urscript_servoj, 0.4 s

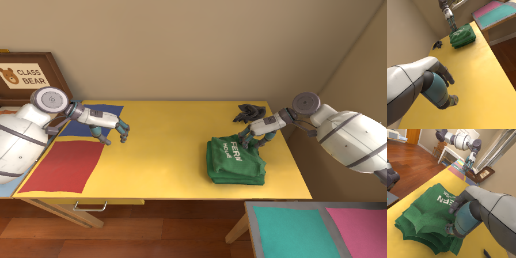R joints 57 54 -37 100 101 -74 -65, 626 -254 850, 0 14 -99, 0 99 14, 32, tips 21 32 153, 30 84 155, 6 85 155. L joints 44 53 -16 107 85 -80 -45, 622 330 889, 0 0 -100, -34 94 0, 36, tips 22 -30 153, 30 -86 155, 6 -86 154. Torso joints 465. Base. Head 0 48. Camera 203 0 1423, 67 0 -74, 0 -100 0
servoj([0.9906, 0.9477, -0.6530, 1.7393, 1.7609, -1.2841, -1.1361]) # right
rq_move(186) # right
set_thumb([0.021, 0.032, 0.153]) # right
set_index([0.030, 0.084, 0.155]) # right
set_middle([0.006, 0.085, 0.155]) # right
servoj([0.7752, 0.9314, -0.2711, 1.8640, 1.4757, -1.3933, -0.7821]) # left
rq_move(178) # left
set_thumb([0.022, -0.030, 0.153]) # left
set_index([0.030, -0.086, 0.155]) # left
set_middle([0.006, -0.086, 0.154]) # left
set_torso([0.465])
set_base([0.000, 0.000, 0.0000])
set_head([0.0015, 0.8374])

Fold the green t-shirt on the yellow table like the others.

servoj([0.9696, 0.9340, -0.6586, 1.7201, 1.7469, -1.2673, -1.1615]) # right
rq_move(185) # right
set_index([0.030, 0.085, 0.155]) # right
set_middle([0.006, 0.084, 0.154]) # right
rq_move(179) # left
set_base([0.000, 0.000, -0.0003])
set_head([0.0038, 0.8374])
